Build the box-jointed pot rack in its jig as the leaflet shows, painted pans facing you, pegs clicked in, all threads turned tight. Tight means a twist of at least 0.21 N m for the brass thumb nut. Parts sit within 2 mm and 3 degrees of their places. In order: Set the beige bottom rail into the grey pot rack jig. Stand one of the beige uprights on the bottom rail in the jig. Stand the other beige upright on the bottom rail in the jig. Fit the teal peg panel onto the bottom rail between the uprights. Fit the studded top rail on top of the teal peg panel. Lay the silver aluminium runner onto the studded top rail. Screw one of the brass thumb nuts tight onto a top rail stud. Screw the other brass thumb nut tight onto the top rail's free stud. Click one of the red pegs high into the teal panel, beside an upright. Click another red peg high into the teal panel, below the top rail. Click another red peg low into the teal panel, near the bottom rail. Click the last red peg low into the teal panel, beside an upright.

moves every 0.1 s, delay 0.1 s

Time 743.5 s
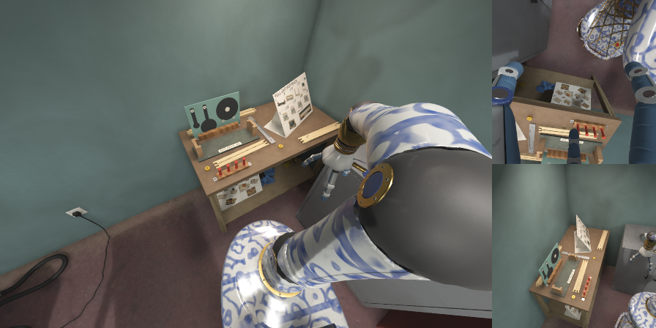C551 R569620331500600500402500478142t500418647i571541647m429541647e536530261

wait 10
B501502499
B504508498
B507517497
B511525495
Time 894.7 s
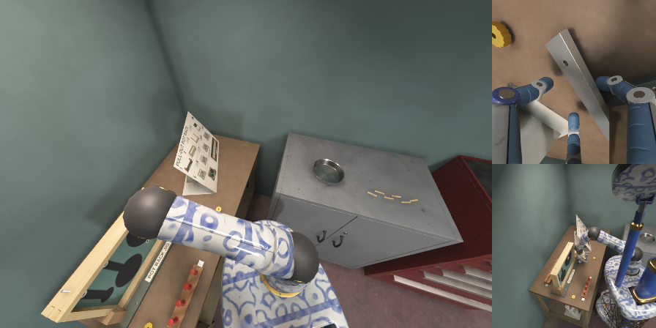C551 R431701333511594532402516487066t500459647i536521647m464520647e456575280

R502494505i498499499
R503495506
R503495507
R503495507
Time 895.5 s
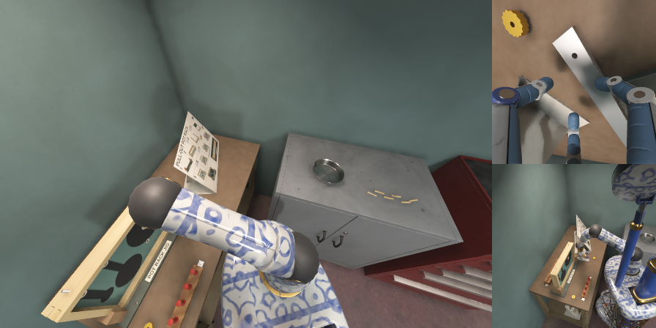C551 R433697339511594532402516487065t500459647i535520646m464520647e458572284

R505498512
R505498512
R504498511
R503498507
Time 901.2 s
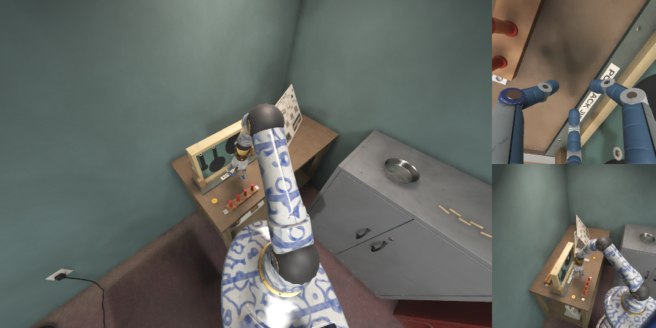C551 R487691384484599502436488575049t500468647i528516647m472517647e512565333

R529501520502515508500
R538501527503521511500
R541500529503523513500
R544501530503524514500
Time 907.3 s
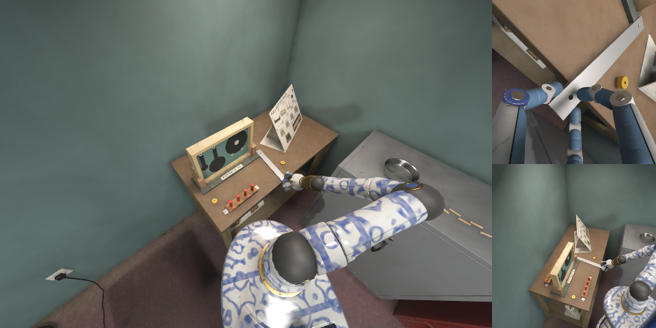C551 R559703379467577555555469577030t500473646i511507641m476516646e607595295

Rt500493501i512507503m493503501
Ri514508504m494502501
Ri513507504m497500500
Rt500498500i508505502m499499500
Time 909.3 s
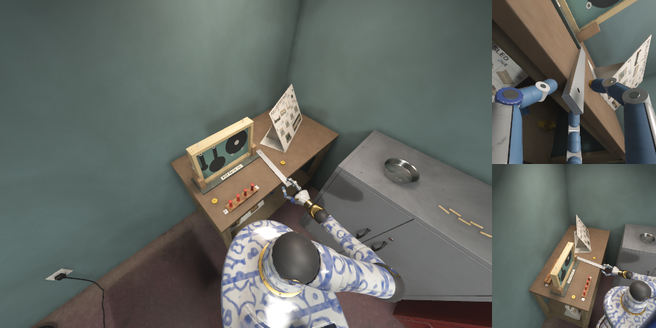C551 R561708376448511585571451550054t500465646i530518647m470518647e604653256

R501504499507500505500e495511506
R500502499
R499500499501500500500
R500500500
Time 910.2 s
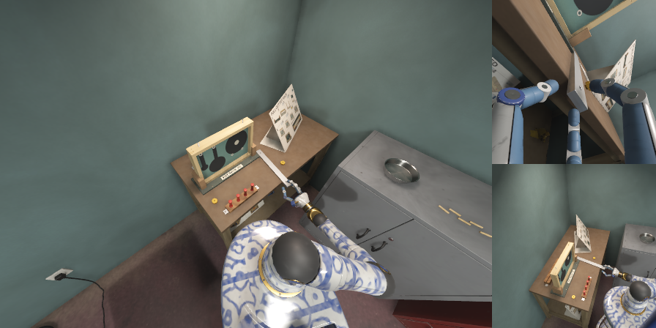C551 R561709376447500585574451546048t500468646i528516647m472516647e602658259

Rt500504500i495498500m504498500
Rt500504500i495498500m504498500
Rt500504500i496497500m504498500
Rt500504500i496497500m504498500
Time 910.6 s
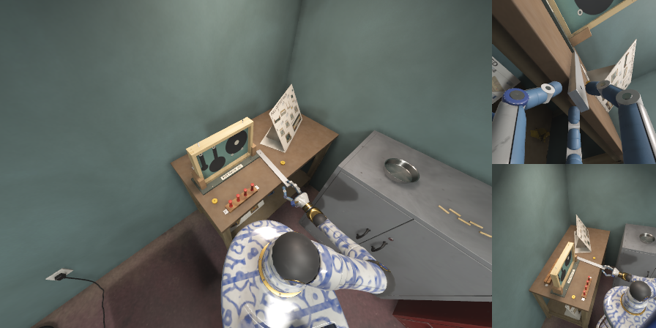C551 R561710376447501585574451546037t500473646i522513647m477513647e602657259

Rt500504500i496497500m504498500
Rt500504500i495497500m504497500
Rt500504500i495498500m504497500
Rt500504500i499500500m504497500
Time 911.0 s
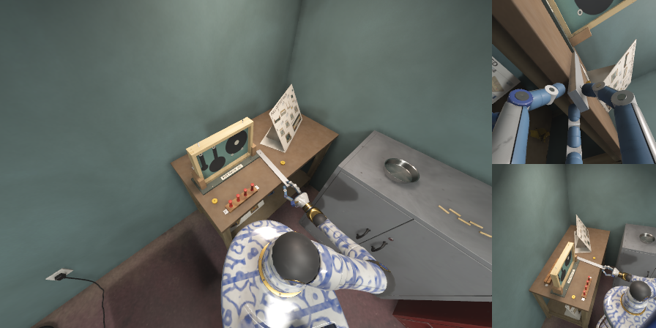C551 R561710376447501585574451546027t500478646i518510647m481511647e602657259

Rt500504500m504498500
Rt500504500m505498500
Rt500504500m505498500
Rt500504500m505497500
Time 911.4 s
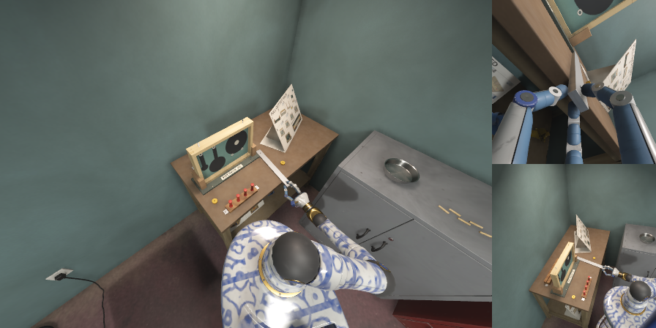C551 R561710376447501585574451546020t500483646i518510647m486508647e602657259

Rt500504501m505497500
Rt500504500m505497499
Rt500505500m505497499
Rt500506500m506497500
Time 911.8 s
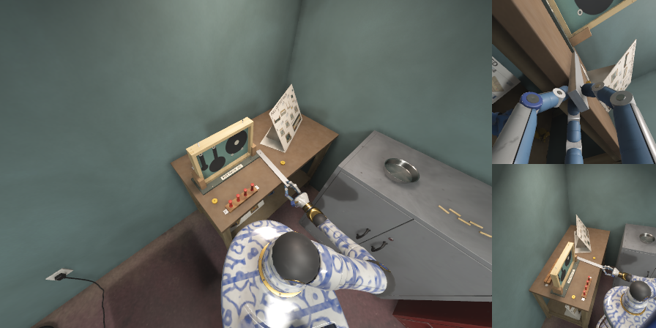C551 R561710376447501585574451546013t500488647i518510647m491505647e602657259

Rt500502499i495497498m504499498
Rt500507495i487492493m511495492
Rt500512491i480488488m517491486
Rt500511493i483490490m515494490
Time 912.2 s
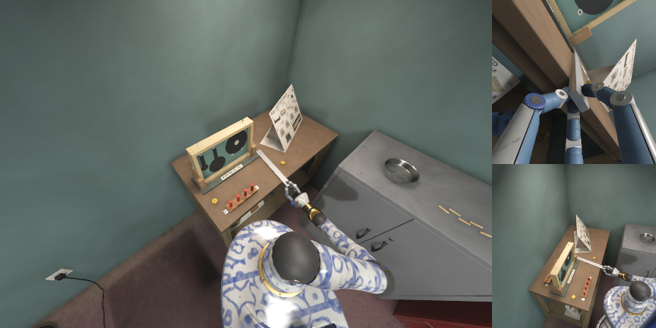C551 R561710376447501585574451546008t500491646i517510647m493502646e602657259

Rt500509495i485491492m512496493
hold
hold
R500496500499500499500
R499493500498500499500e507488500
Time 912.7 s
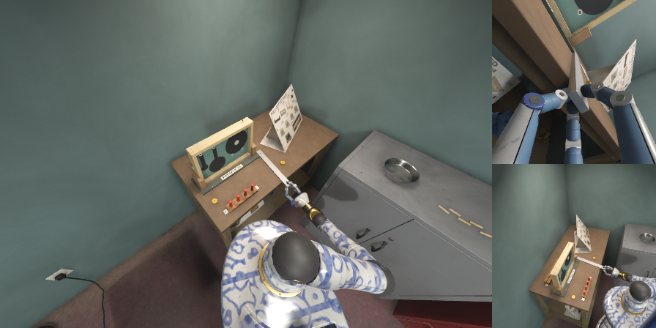C551 R561709376447501585574451546006t500491645i516509646m494502645e602657259

R499494499496500503500e507488503
R500496500495500507500m513497493e506490504
R499496500494501510500t500510495m513494491e504493504
R499497499492501513500t500511494i483490491m515493490e504492503
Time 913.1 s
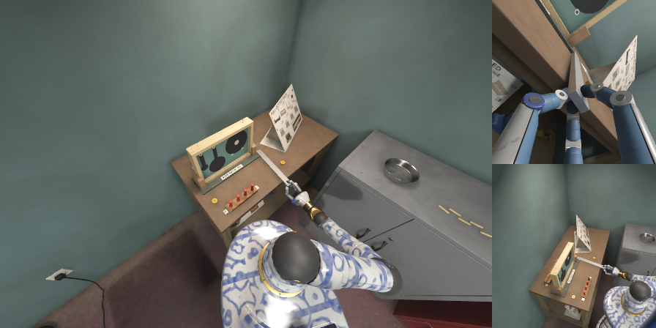C551 R561707376448503585576456548006t500491645i516509646m494502645e604653260

R499497499490501516500t500513493i481489489m517492488
R499496500489501518500t500514492i480488488m518492487
R498496499488501520500
R498496499487501523500
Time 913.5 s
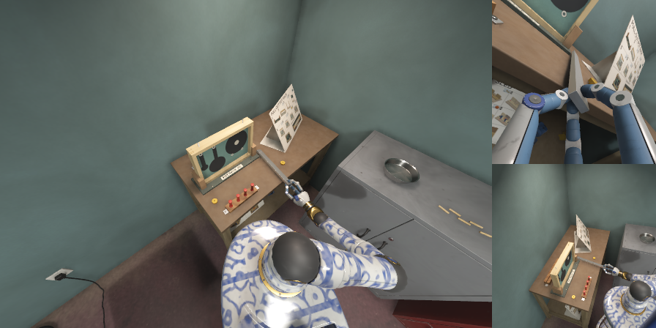C551 R560706375449503586585487551006t500492645i516509646m494501645e606649261

R499496499486502523500
R498496499486502523500
R498497499487502523500
R499497500487502523500
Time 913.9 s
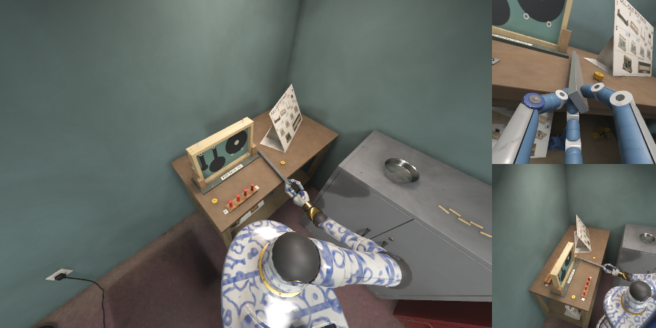C551 R559704375450503586583529547006t500492645i516509646m494501645e608646263

R499497500487502524500m518492488
R498497499487502524500
R499498500487502523500
R499498500488503523500
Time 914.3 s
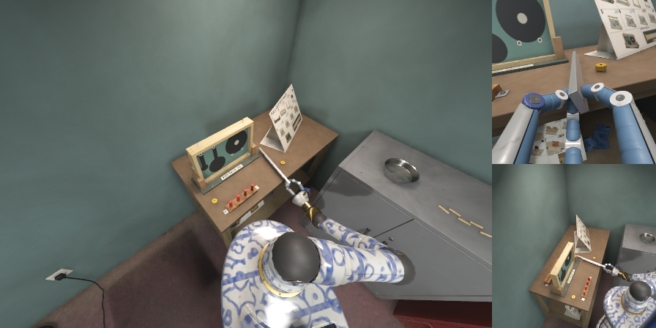C551 R559703375452503588567565535006t500492645i516510646m494501645e609643265

R499498500488503524500
R500498500488502524500
R500498500488502523500
R499497500488502524500
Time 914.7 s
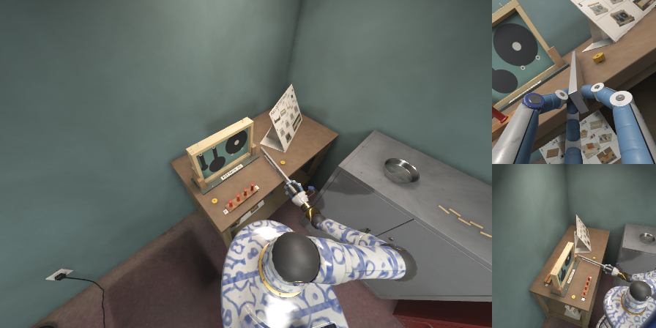C551 R559703375454503589539590517006t500492645i516510646m494501645e610640268

R500497500488502524500
R501498500488502524500
R500499500488502524500i481487489
R500499501489502524500e501497502
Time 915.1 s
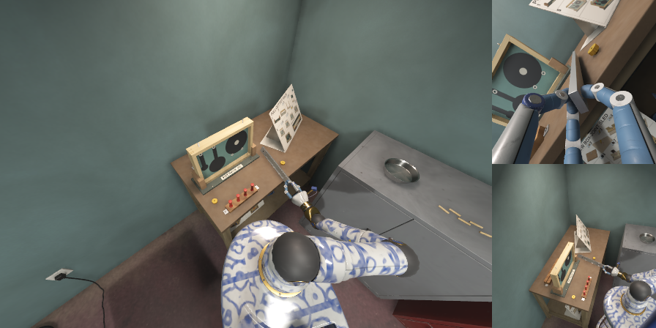C551 R559702375456503590503600498006t500492645i516510646m494501645e611638270

R501500501489502524500
R501500500489502524500
R501500500489502524500m518493488
R501501501489502524500
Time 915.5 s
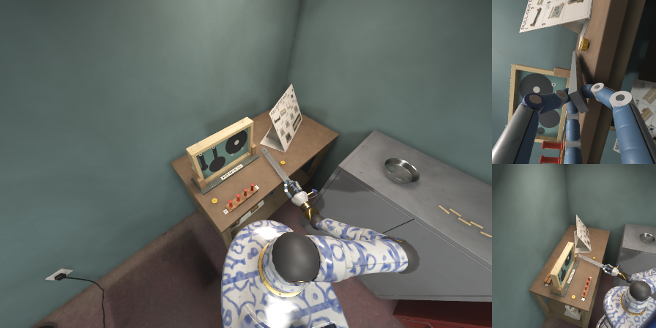C551 R559702375458503591467592481006t500492645i516510646m494501645e611636272

R501502501489502524500
R501502501490502523500
R501502501491501521500i481486488
R501502501492501519500
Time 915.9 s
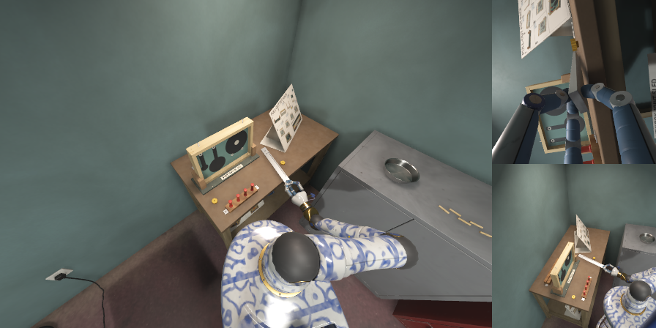C551 R560702375460504592439573470006t500492645i516510646m494502645e611635274

R501502500493501516500
R501502500495501512500
R500503500498500508500m518492487
R500505500500500504500
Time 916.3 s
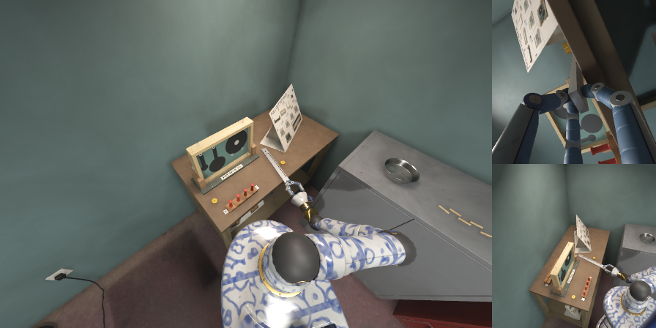C551 R560704376461503592422551465006t500492645i516509646m494502645e611635276

R500504500501500502500
R500503500
hold
hold
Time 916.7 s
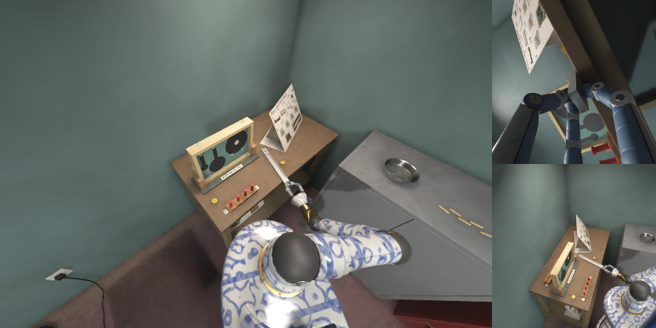C551 R560706375460501592420549465005t500492645i516509646m494501645e610637277

hold
Rt500507496i490493495m509496494
Rt500501500i499500500m501500500
Rt500499500i501500500m499500500
Rt500498500i501500500m499501500
Rt500498499i501500499m498501499
Rt500498499i501501499
Rt500490501i507504500m489507501
Rt500486502i511507500m486509502
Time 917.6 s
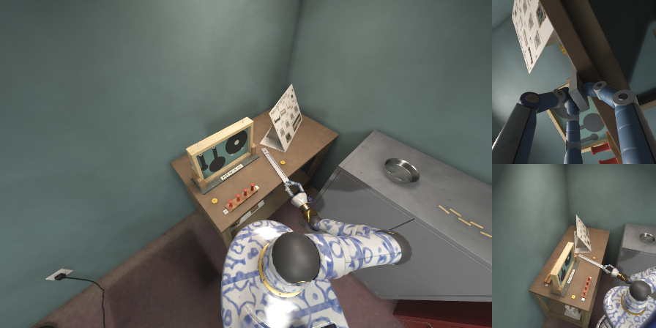C551 R560706375460501592420549465012t500489645i520511646m492503645e610637277

Rt500488501i507505500
Ri502502500m493505501
Ri498499500
Ri496498500
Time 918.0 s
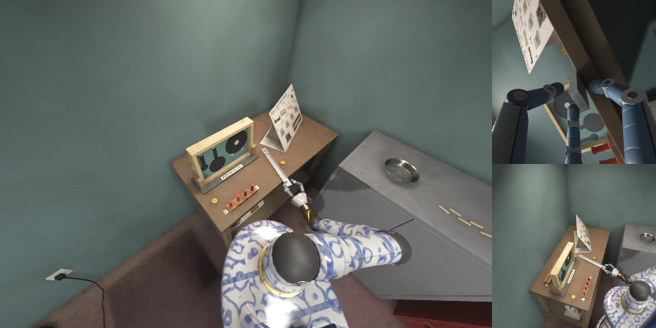C551 R560706375460501592420549465037t500476647i528516646m480511647e610637277

Ri496497500
Ri496498500
hold
hold
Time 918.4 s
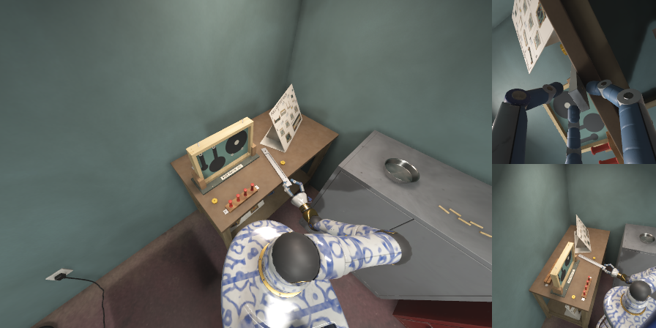C551 R560706375460501592420549465036t500474646i524514646m478513647e610637277

R505500487e501500489
R510499476500499499500t500497500i503501500m497502500
R511495475499492495500t500491500i508504500m493505500
R509492481498484491500t500486500i512507500m488507500
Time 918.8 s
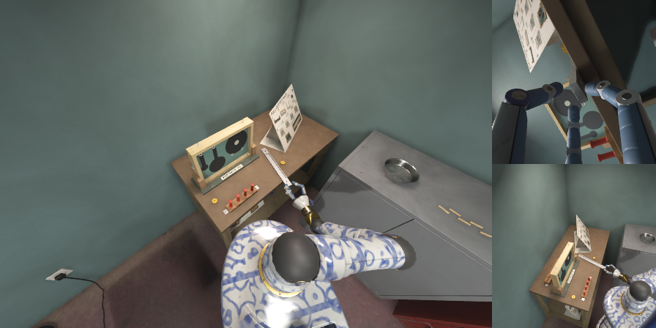C551 R563706370460502592421550465037t500474646i523513646m477513647e611636273

R507488488497478487500
R505484493496475484500
R504481497496473483500i502501500
R502478500497473484500
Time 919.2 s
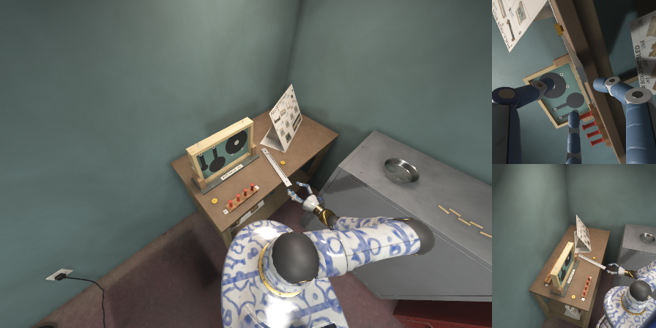C551 R566701363437515576445560442063t500460646i534520646m466520647e613616283

R500474504497473484500
R499471506497472483500
R498470507496472483500
R498470508496473484500
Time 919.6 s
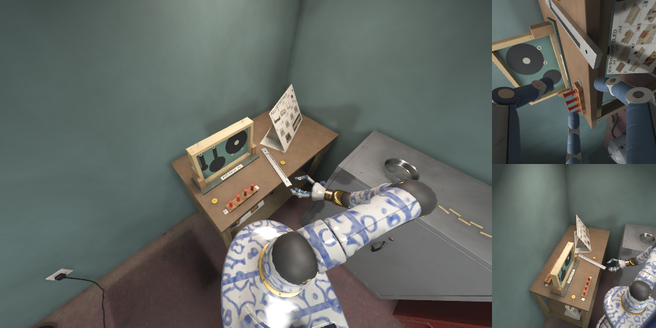C551 R566691363418537545489566425064t500460646i534520646m465520647e605594300

R497470508497473484500
R497471508497473484500
R497474507497477486500
R497480506497482489500
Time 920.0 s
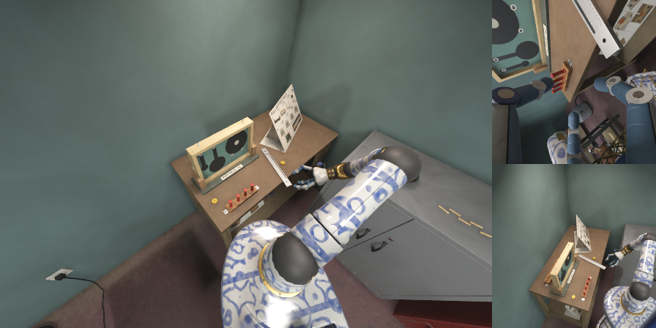C551 R566678365419558509535559427064t500460646i534520646m465520647e591579314

R498489503498489494500
R499496501
hold
hold
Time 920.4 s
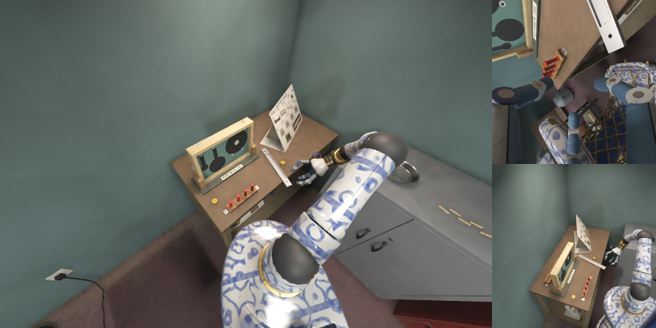C551 R565673366426567494553552433064t500460646i534520646m465520647e584574318

B501499500
B504493500
B510482500
B518469500
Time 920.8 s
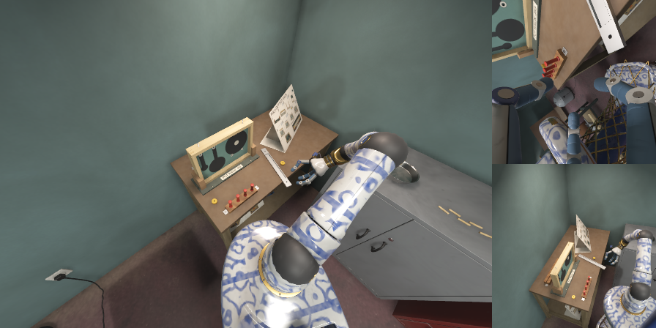C551 R565673367426567494553553433064t500460646i534520646m465520647e585574319

B524459500
B527453500
B528451499
B528452499
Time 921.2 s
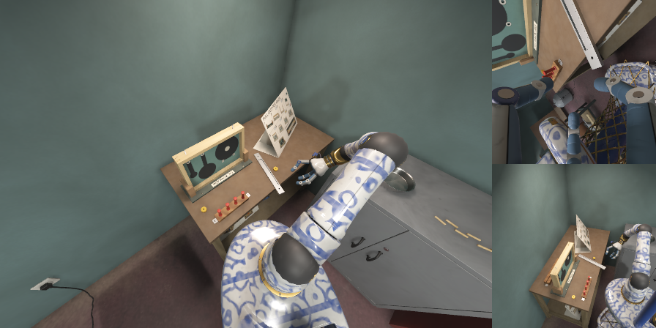C551 R565673366426567494553553433064t500460646i534520646m465520647e584574318

B525457500
B520465500
B514476500
B507489500
